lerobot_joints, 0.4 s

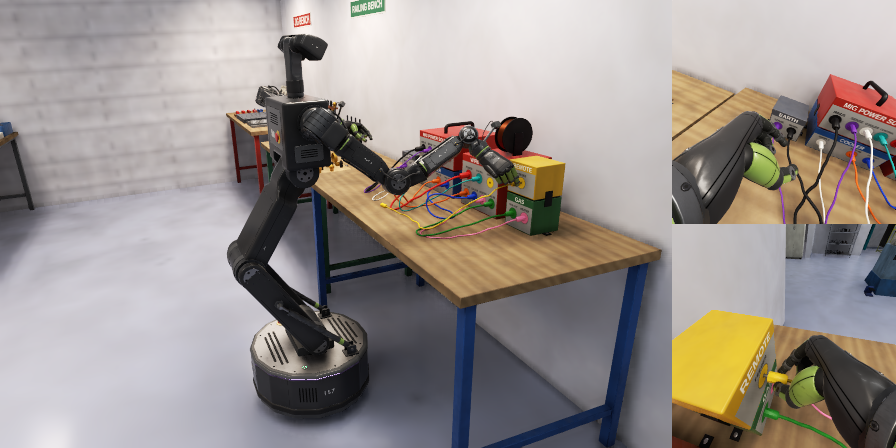R joints 45 18 1 75 -21 -85 91, 646 -463 982, 57 -3 -82, -7 -100 -1, 4, tips 15 34 124, 17 60 125, 7 45 62, -10 43 56, -22 42 51. L joints 34 100 -54 121 37 -13 119, 460 357 1027, 42 -66 -62, -85 -53 -1, 18, tips 15 -23 124, 16 -70 125, 6 -43 74, -10 -40 66, -22 -39 59. Torso joints 446. Base. Camera -478 -1788 1457, 31 89 -34, 94 -35 -5
{"right_j1.pos": 44.8, "right_j2.pos": 18.1, "right_j3.pos": 1.0, "right_j4.pos": 74.5, "right_j5.pos": -21.0, "right_j6.pos": -84.8, "right_j7.pos": 91.4, "right_grip.pos": 4, "right_thumb_x.pos": 14.7, "right_thumb_y.pos": 34.1, "right_thumb_z.pos": 123.8, "right_index_x.pos": 16.6, "right_index_y.pos": 60.0, "right_index_z.pos": 125.4, "right_middle_x.pos": 6.5, "right_middle_y.pos": 45.5, "right_middle_z.pos": 62.3, "right_ring_x.pos": -10.0, "right_ring_y.pos": 43.2, "right_ring_z.pos": 55.8, "right_little_x.pos": -21.8, "right_little_y.pos": 42.1, "right_little_z.pos": 50.9, "left_j1.pos": 33.8, "left_j2.pos": 100.0, "left_j3.pos": -54.1, "left_j4.pos": 121.4, "left_j5.pos": 37.1, "left_j6.pos": -13.0, "left_j7.pos": 118.6, "left_grip.pos": 19, "left_thumb_x.pos": 15.3, "left_thumb_y.pos": -23.2, "left_thumb_z.pos": 124.4, "left_index_x.pos": 15.6, "left_index_y.pos": -70.0, "left_index_z.pos": 125.0, "left_middle_x.pos": 5.8, "left_middle_y.pos": -43.2, "left_middle_z.pos": 74.0, "left_ring_x.pos": -9.8, "left_ring_y.pos": -39.9, "left_ring_z.pos": 66.2, "left_little_x.pos": -21.6, "left_little_y.pos": -39.0, "left_little_z.pos": 59.0, "t1.pos": 446.1, "forward.pos": 0.0, "left.pos": 0.0, "turn_left.pos": 0.0}

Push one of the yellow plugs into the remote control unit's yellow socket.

{"right_j1.pos": 46.0, "right_j2.pos": 17.7, "right_j3.pos": 0.5, "right_j4.pos": 72.2, "right_j5.pos": -21.4, "right_j6.pos": -83.8, "right_j7.pos": 91.9, "right_grip.pos": 0, "right_thumb_x.pos": 19.1, "right_thumb_y.pos": 61.0, "right_thumb_z.pos": 112.7, "right_index_x.pos": 20.4, "right_index_y.pos": 33.6, "right_index_z.pos": 113.0, "right_middle_x.pos": 6.5, "right_middle_y.pos": 45.5, "right_middle_z.pos": 62.4, "right_ring_x.pos": -10.3, "right_ring_y.pos": 43.7, "right_ring_z.pos": 55.4, "right_little_x.pos": -21.3, "right_little_y.pos": 42.0, "right_little_z.pos": 51.0, "left_j1.pos": 33.6, "left_j2.pos": 99.8, "left_j3.pos": -53.8, "left_j4.pos": 121.2, "left_j5.pos": 37.4, "left_j6.pos": -13.0, "left_j7.pos": 118.2, "left_grip.pos": 19, "left_thumb_x.pos": 15.2, "left_thumb_y.pos": -23.2, "left_thumb_z.pos": 124.4, "left_index_x.pos": 15.4, "left_index_y.pos": -70.2, "left_index_z.pos": 125.0, "left_middle_x.pos": 5.7, "left_middle_y.pos": -43.2, "left_middle_z.pos": 74.1, "left_ring_x.pos": -9.9, "left_ring_y.pos": -39.8, "left_ring_z.pos": 66.3, "left_little_x.pos": -21.4, "left_little_y.pos": -39.0, "left_little_z.pos": 58.5, "t1.pos": 446.1, "forward.pos": 0.0, "left.pos": 0.0, "turn_left.pos": 0.0}
